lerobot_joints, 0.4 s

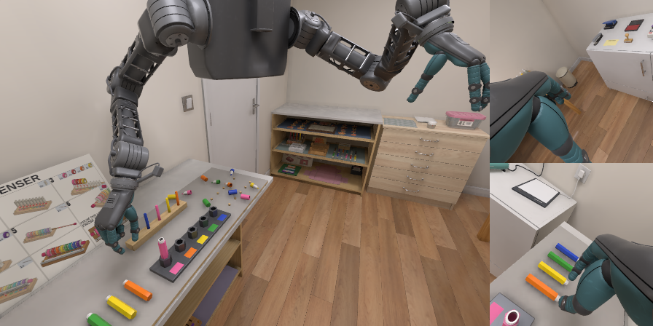R joints -61 18 24 124 0 -42 65, 192 -490 145, 8 6 -99, 60 -80 0, 16, tips 15 25 125, 15 69 126, 6 43 74, -10 41 66. L joints 50 39 -42 118 38 -98 49, 543 168 477, 0 0 -100, -100 0 0, 96, tips 15 12 123, 21 -106 124, 4 -106 125, -13 -107 122. Torso joints 727. Base. Camera 712 -473 570, -75 50 -43, 56 83 -1
{"right_j1.pos": -60.7, "right_j2.pos": 18.3, "right_j3.pos": 23.8, "right_j4.pos": 123.6, "right_j5.pos": -0.2, "right_j6.pos": -42.3, "right_j7.pos": 64.7, "right_grip.pos": 17, "right_thumb_x.pos": 14.7, "right_thumb_y.pos": 25.0, "right_thumb_z.pos": 124.6, "right_index_x.pos": 14.9, "right_index_y.pos": 68.9, "right_index_z.pos": 125.7, "right_middle_x.pos": 6.2, "right_middle_y.pos": 43.3, "right_middle_z.pos": 73.7, "right_ring_x.pos": -10.0, "right_ring_y.pos": 40.5, "right_ring_z.pos": 65.6, "left_j1.pos": 50.0, "left_j2.pos": 39.2, "left_j3.pos": -41.8, "left_j4.pos": 117.5, "left_j5.pos": 37.9, "left_j6.pos": -97.7, "left_j7.pos": 49.3, "left_grip.pos": 100, "left_thumb_x.pos": 15.1, "left_thumb_y.pos": 12.0, "left_thumb_z.pos": 123.1, "left_index_x.pos": 21.1, "left_index_y.pos": -105.7, "left_index_z.pos": 124.2, "left_middle_x.pos": 4.0, "left_middle_y.pos": -106.2, "left_middle_z.pos": 125.3, "left_ring_x.pos": -12.5, "left_ring_y.pos": -106.9, "left_ring_z.pos": 121.5, "t1.pos": 726.6, "forward.pos": 0.0, "left.pos": 0.0, "turn_left.pos": 0.0}

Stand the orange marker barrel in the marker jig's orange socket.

{"right_j1.pos": -57.1, "right_j2.pos": 17.3, "right_j3.pos": 24.6, "right_j4.pos": 106.2, "right_j5.pos": 9.0, "right_j6.pos": -19.1, "right_j7.pos": 68.6, "right_grip.pos": 17, "right_thumb_x.pos": 14.6, "right_thumb_y.pos": 25.1, "right_thumb_z.pos": 124.7, "right_index_x.pos": 14.5, "right_index_y.pos": 69.0, "right_index_z.pos": 125.7, "right_middle_x.pos": 5.8, "right_middle_y.pos": 43.1, "right_middle_z.pos": 73.7, "right_ring_x.pos": -10.0, "right_ring_y.pos": 40.5, "right_ring_z.pos": 65.7, "left_j1.pos": 50.0, "left_j2.pos": 39.1, "left_j3.pos": -41.9, "left_j4.pos": 117.5, "left_j5.pos": 37.9, "left_j6.pos": -97.7, "left_j7.pos": 49.3, "left_grip.pos": 100, "left_thumb_x.pos": 15.1, "left_thumb_y.pos": 12.0, "left_thumb_z.pos": 123.1, "left_index_x.pos": 21.1, "left_index_y.pos": -105.7, "left_index_z.pos": 124.2, "left_middle_x.pos": 4.0, "left_middle_y.pos": -106.2, "left_middle_z.pos": 125.3, "left_ring_x.pos": -12.5, "left_ring_y.pos": -106.9, "left_ring_z.pos": 121.5, "t1.pos": 726.7, "forward.pos": -0.1, "left.pos": 0.2, "turn_left.pos": 0.0}
